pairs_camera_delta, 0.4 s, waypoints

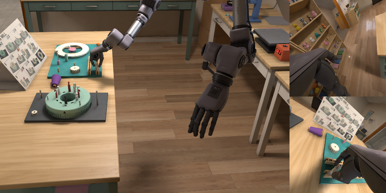R -287 -191 1872, -8 83 55, -94 -24 23, 7, tips 15 31 125, 22 62 126, 5 44 75, -11 40 66, -27 38 59. L 188 84 1014, -3 84 55, 62 -42 67, 96, tips 15 12 123, 26 -105 124, 5 -106 125, -16 -106 122, -40 -102 103. Base. Camera 947, 3 -84 -55

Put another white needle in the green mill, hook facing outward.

R: position x=+0 y=+0 z=+0 grip=-7 thumb thumb_x=+0 thumb_y=+9 thumb_z=-1 index index_x=-1 index_y=-8 index_z=+0 middle middle_x=+0 middle_y=+0 middle_z=+0 ring ring_x=+0 ring_y=+0 ring_z=+0 little little_x=+0 little_y=+0 little_z=+0 | L: position x=+0 y=+0 z=+0 | base forward=+0 left=+0 turn_left=+0.0
